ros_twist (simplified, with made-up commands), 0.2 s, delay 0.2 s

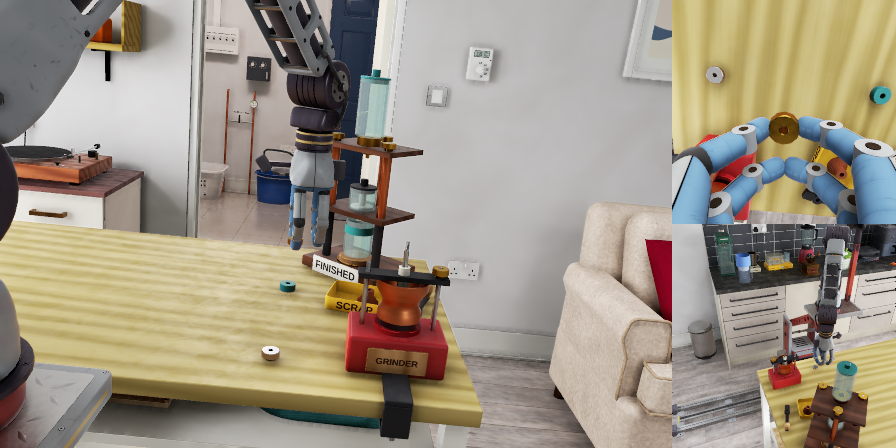R 732 -294 161, 1 0 -100, 99 16 1, 19, tips 18 -17 146, 18 18 146, -18 6 142, -18 -6 142. Base. Camera -230 -342 454, 96 0 -26, 3 -100 10

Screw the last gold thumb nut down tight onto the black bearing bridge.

twist: {linear: {x: -0.093, y: -0.132, z: 0.059}, angular: {x: -0.01, y: -0.01, z: 0.16}}
gripper: {position: 0.004}
thumb: {thumb_x: 0.000, thumb_y: 0.000, thumb_z: 0.000}
index: {index_x: 0.000, index_y: 0.000, index_z: 0.000}
middle: {middle_x: 0.000, middle_y: 0.000, middle_z: 0.000}
ring: {ring_x: 0.000, ring_y: 0.000, ring_z: 0.000}
cmd_vel: {linear: {x: 0.000, y: 0.000}, angular: {z: 0.00}}
